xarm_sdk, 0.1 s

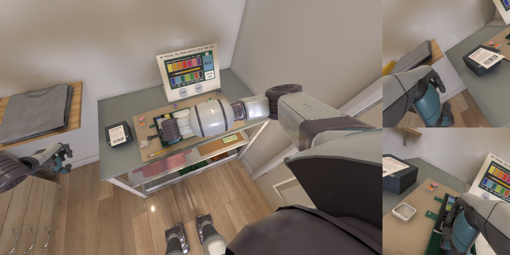R 549 -2 21, 0 10 -100, 100 -1 0, 4, tips 24 40 134, 27 73 136, 9 55 79. L 483 441 112, -1 0 -100, -100 -8 1, 17, tips 24 -32 133, 26 -84 135, 8 -54 93. Camera 100 -22 732, 53 -17 -83, -31 -95 0
right.set_servo_cartesian([548.6, -1.7, 20.6, 179.8, -5.5, 89.7])
right.set_gripper_position(30)
right.move_thumb(24.0, 39.5, 133.5)
right.move_index(27.0, 73.0, 135.7)
right.move_middle(8.8, 55.3, 78.8)
left.set_servo_cartesian([482.6, 440.5, 111.9, 179.6, 0.0, -85.5])
left.set_gripper_position(120)
left.move_thumb(24.3, -32.0, 132.9)
left.move_index(25.7, -84.0, 134.9)
left.move_middle(8.4, -54.4, 92.9)

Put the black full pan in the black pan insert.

right.set_servo_cartesian([548.5, -1.5, 20.4, 179.8, -5.5, 89.7])
right.set_gripper_position(40)
right.move_thumb(24.0, 38.5, 133.5)
right.move_index(27.0, 74.0, 135.7)
right.move_middle(8.8, 55.3, 78.7)
left.set_servo_cartesian([482.6, 440.7, 111.8, 179.6, 0.0, -85.5])
left.set_gripper_position(123)
left.move_thumb(24.2, -31.7, 133.0)
left.move_index(25.7, -84.2, 134.9)
left.move_middle(8.4, -54.4, 92.8)
